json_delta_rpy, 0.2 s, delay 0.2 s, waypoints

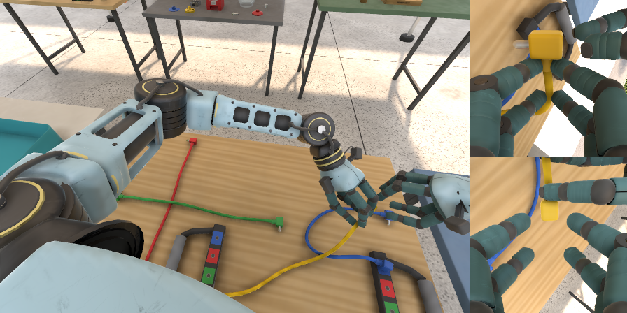R 470 -150 162, 0 60 -80, 26 77 58, 30, tips 19 -23 131, 19 24 131, -19 23 132, -19 -22 132. L 420 -106 139, -24 -74 -62, -22 -59 78, 3, tips 18 8 132, 19 -12 132, -19 -9 133, -19 11 133. Base. Camera 119 37 588, 53 31 -79, 51 -86 0

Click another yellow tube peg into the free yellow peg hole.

{"right": {"position": {"x": -0.1, "y": 17.1, "z": -21.7}, "rotation": {"roll": -0.8, "pitch": 0.0, "yaw": 0.1}, "grip": 0.00, "thumb": {"thumb_x": 0.0, "thumb_y": 11.4, "thumb_z": 0.0}, "index": {"index_x": 0.0, "index_y": -13.1, "index_z": 0.0}, "middle": {"middle_x": 0.0, "middle_y": -13.1, "middle_z": 0.0}, "ring": {"ring_x": 0.0, "ring_y": 13.1, "ring_z": 0.0}}, "left": {"position": {"x": -0.5, "y": 0.2, "z": -0.3}, "rotation": {"roll": 0.4, "pitch": 0.0, "yaw": 0.4}, "grip": 0.00, "thumb": {"thumb_x": 0.0, "thumb_y": -24.3, "thumb_z": -14.1}, "index": {"index_x": 0.0, "index_y": 34.6, "index_z": -21.6}, "middle": {"middle_x": 0.0, "middle_y": 34.6, "middle_z": -23.5}, "ring": {"ring_x": 0.0, "ring_y": -33.8, "ring_z": -22.5}}, "base": {"forward": 0.6, "left": 0.6, "turn_left": 0.0}}
